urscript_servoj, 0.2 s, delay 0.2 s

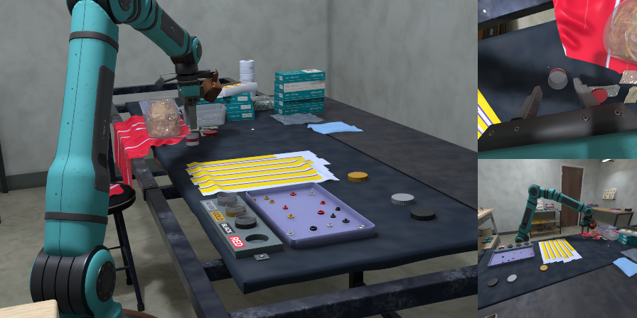R joints -55 19 93 0 67 60, 505 624 68, 0 0 -100, 8 100 0, 62. Camera -7 -1170 464, 33 90 -27, 93 -36 -5
servoj([-0.9534, 0.3383, 1.6304, -0.0063, 1.1697, 1.0390])
rq_move(111)

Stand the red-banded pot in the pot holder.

servoj([-0.9526, 0.3468, 1.6493, -0.0061, 1.1422, 1.0377])
